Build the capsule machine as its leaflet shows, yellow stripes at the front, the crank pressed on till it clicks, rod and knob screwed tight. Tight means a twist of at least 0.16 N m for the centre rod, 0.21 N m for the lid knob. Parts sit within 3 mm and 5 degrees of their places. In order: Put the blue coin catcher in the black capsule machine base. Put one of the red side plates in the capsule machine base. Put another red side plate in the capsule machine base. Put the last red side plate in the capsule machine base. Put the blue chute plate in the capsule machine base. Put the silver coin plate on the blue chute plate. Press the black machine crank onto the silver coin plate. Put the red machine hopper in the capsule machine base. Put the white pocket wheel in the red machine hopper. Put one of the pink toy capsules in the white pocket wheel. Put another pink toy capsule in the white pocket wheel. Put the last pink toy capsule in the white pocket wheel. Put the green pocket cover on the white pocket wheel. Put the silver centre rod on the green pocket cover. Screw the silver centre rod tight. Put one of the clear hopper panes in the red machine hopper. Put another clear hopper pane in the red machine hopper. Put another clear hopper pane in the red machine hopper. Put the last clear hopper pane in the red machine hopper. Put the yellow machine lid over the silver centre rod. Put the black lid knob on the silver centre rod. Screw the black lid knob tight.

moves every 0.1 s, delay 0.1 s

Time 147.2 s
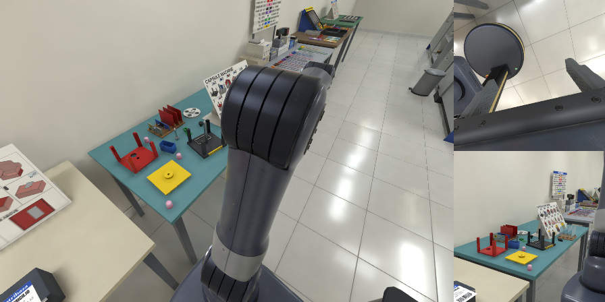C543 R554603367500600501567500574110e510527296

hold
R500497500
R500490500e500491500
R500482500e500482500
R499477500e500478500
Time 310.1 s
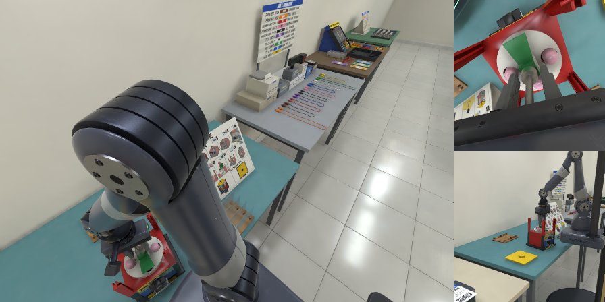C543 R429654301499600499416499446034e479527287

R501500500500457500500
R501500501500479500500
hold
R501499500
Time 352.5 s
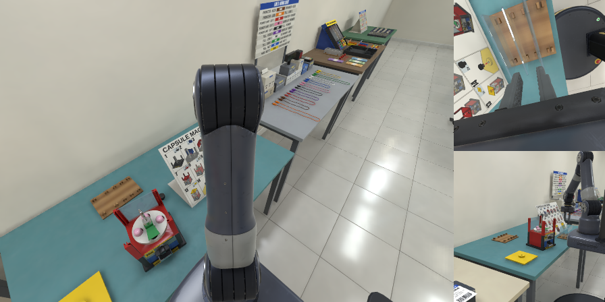C543 R495658365500600500573500431025e498532315

R522510508
R512505505500499499500
hold
hold
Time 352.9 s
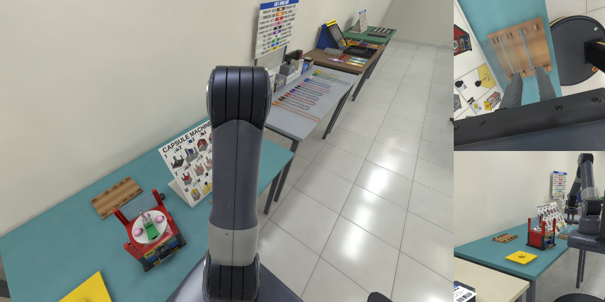C543 R506663368500600500574500433025e502534320

hold
hold
R500500499
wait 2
R500501499
R500508499500500501500
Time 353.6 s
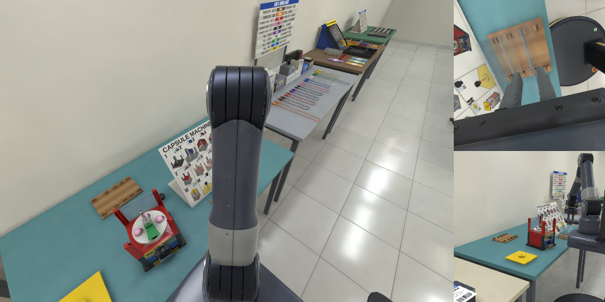C543 R506663368501600500575500433025e502534320

R499516500500501501500
R499520500
R499521499
R500518500
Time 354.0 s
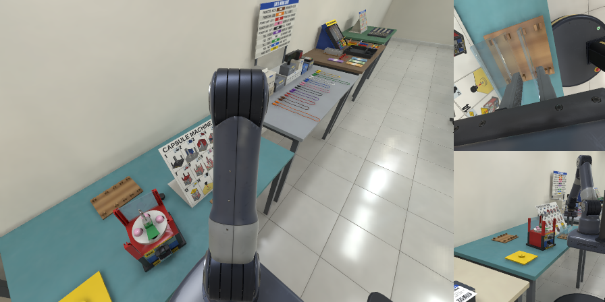C543 R506670368500600500574500433025e503537326

R500514500
R499510500
R499507500
R499504500
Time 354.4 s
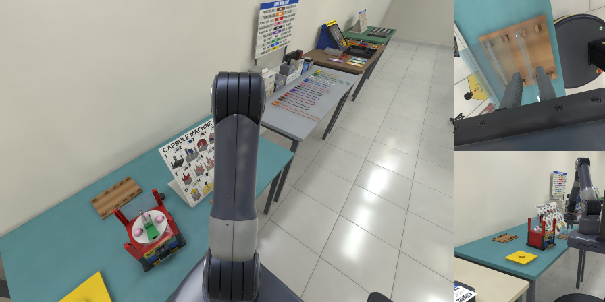C543 R505676368500600500574500433025e503541331

R500501500
hold
R500499500500500500475
hold
hold
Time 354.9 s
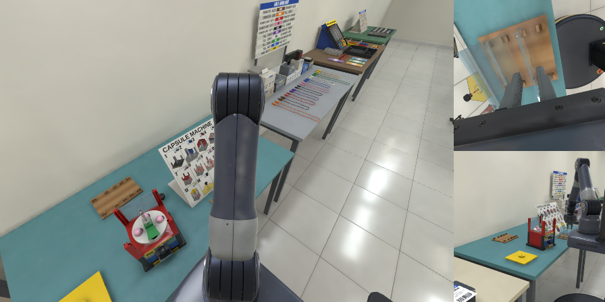C543 R505677369500600500574500433023e503541332

hold
hold
hold
hold
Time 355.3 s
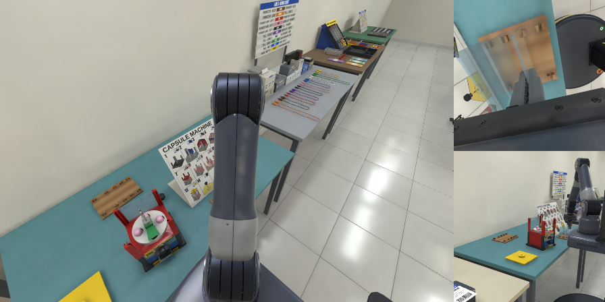C543 R505677369500600500574500433003e503541332

hold
R500491500
R500483499
R499478499
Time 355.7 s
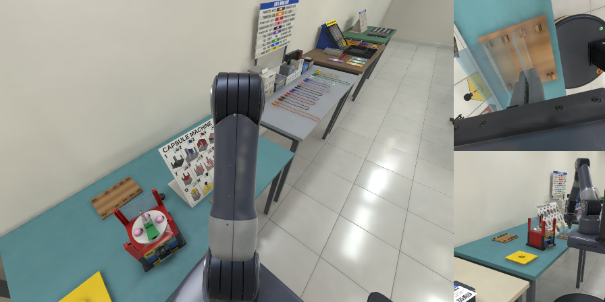C543 R505675369500600500574500433003e503541331

R498475498500499500500
R495467497500497500500
R491460494500496500500
R485451490500494500500
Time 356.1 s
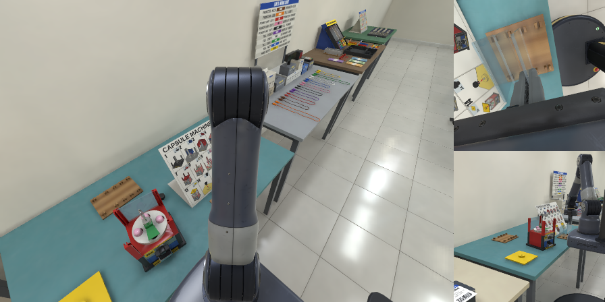C543 R504664368500600500575500434003e502534321

R479448486499491500500
R468454481499486501500
R458463476499482501500
R454466472500480500500
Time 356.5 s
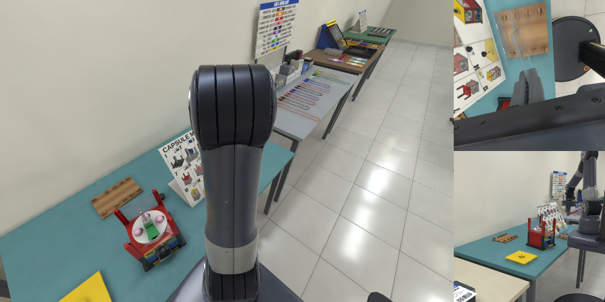C543 R494642362500600500584500446003e499527300

R454467472500480500500
R453467472499480501500
R453468473499480501500
R453468473499480501500
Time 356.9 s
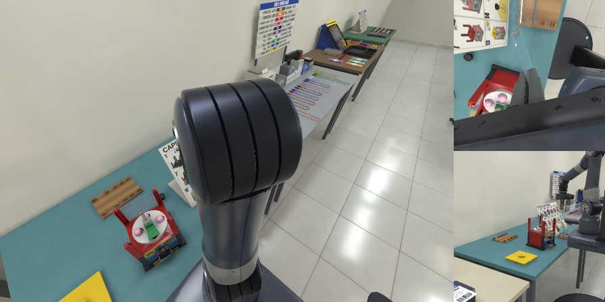C543 R476629352500600501595500470003e499525282

R452470473499480501500
R450474472500479501500
R447478470500478501500
R447481470499477501500
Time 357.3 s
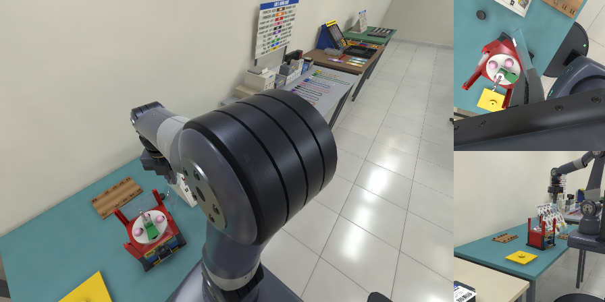C543 R455616340500600500600500500003e503525277

R447484470499477501500
R448495471499478501500
R450507472499479501500
R459518477500483501500
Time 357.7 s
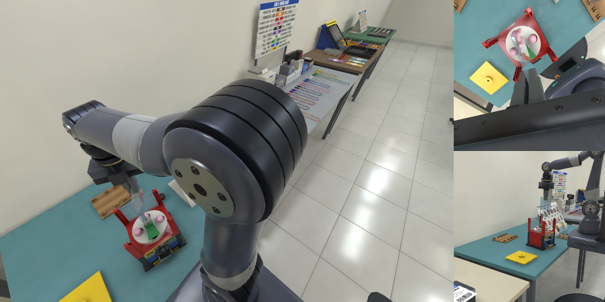C543 R429608325499600500593500538003e498525281

R468523482500487501500
R478520488499491500500
R486514492500494500500
R494507496500497501500
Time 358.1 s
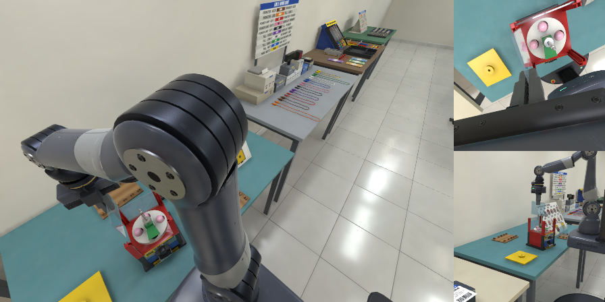C543 R415616316500600500583500556003e487526286

hold
hold
hold
R500500500
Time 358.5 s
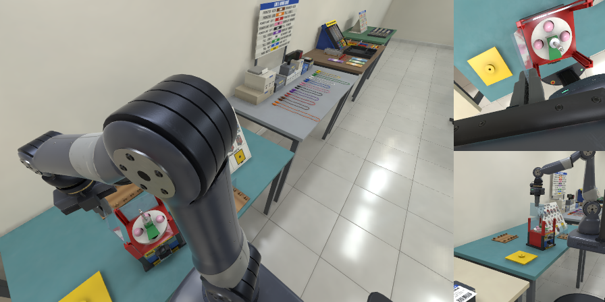C543 R413618315499600500581501558003e486526286

hold
R500503501
R500508501
R500511500500499499500
R500511500
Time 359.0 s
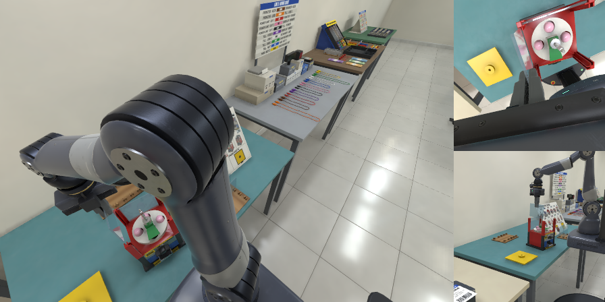C543 R413620315499600500581501558003e485526286

R500510500500500500500
R501509500
R501512500
R501518501
